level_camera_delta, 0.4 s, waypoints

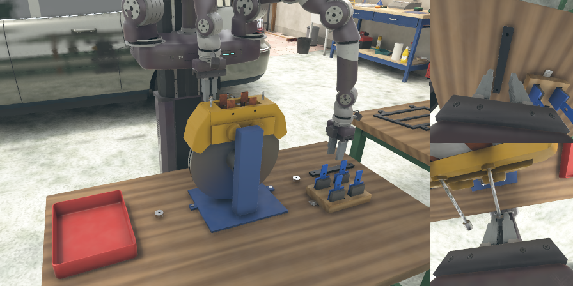R -12 365 1027, 1 100 0, -93 1 -38, 12. L 456 602 1096, 0 100 0, 36 0 -93, 36. Base. Camera 1377, 1 46 89, 100 -1 0

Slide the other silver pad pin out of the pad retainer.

R500500499500500500515 L500500500 B500500500
